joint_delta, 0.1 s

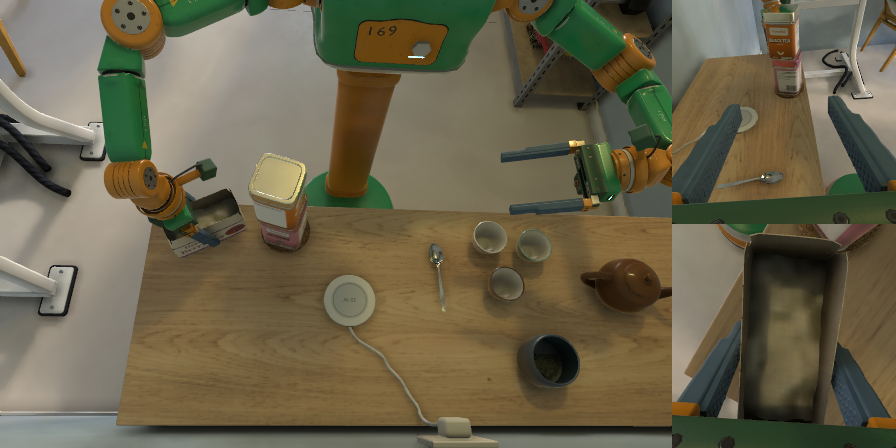R joints 95 64 -123 73 -65 69 -117, 344 -325 68, -11 21 -97, 89 46 0, 64. L joints 21 65 -11 84 -42 93 -82, 330 184 248, 1 -95 -30, -100 -1 1, 80. Torso joints 822. Camera 642 -131 819, -38 6 -92, 0 100 7

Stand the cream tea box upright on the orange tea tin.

R536514507518491540516494 L501500500500499500500500
